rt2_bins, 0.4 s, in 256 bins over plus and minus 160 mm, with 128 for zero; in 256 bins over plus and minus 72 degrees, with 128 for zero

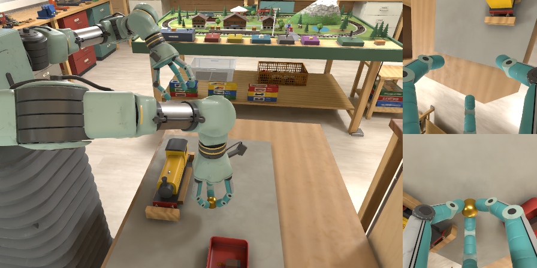R 611 -27 61, 0 0 -100, 25 -97 0, 19, tips 0 -18 146, 15 8 146, -14 9 147. L 472 303 205, 50 -24 -83, -74 -61 -27, 83, tips 0 50 147, 42 -25 146, -43 -25 146. Base. Camera 660 -509 574, -13 83 -55, 99 14 -1

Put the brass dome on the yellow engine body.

0 78 151 165 128 128 128 248 128 128 128 128 128 128 128 128 128 128 128 128 128 128 128 106 128 128 128 128 128 128 128 128 128 128 128 128
